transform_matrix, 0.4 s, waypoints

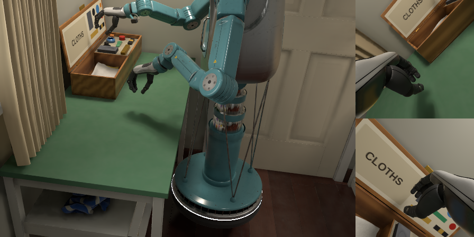R 622 -111 932, 49 1 -87, 87 2 49, 36, tips 15 21 124, 21 72 126, 4 72 126. L 376 207 813, 17 -1 -99, -98 9 -17, 16, tips 15 -31 124, 21 -63 126, 4 -63 125. Base. Camera 94 1512 1493, 8 -85 -52, -99 -13 7
right matrix: -0.019 0.871 0.492 0.622 1.000 0.016 0.011 -0.111 0.002 0.492 -0.871 0.932; gripper: 0.036; thumb: 0.015 0.021 0.124; index: 0.021 0.072 0.126; middle: 0.004 0.072 0.126
left matrix: -0.093 -0.981 0.169 0.376 -0.996 0.092 -0.012 0.207 -0.004 -0.170 -0.985 0.813; gripper: 0.016; thumb: 0.015 -0.031 0.124; index: 0.021 -0.063 0.126; middle: 0.004 -0.063 0.125
base: 0.000 0.000 0.000

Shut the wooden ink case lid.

right matrix: -0.015 0.735 0.677 0.643 1.000 0.010 0.010 -0.116 0.001 0.678 -0.735 1.014; index: 0.021 0.073 0.126; middle: 0.004 0.071 0.126
left matrix: -0.093 -0.981 0.170 0.376 -0.996 0.092 -0.012 0.207 -0.004 -0.170 -0.985 0.813; gripper: 0.017
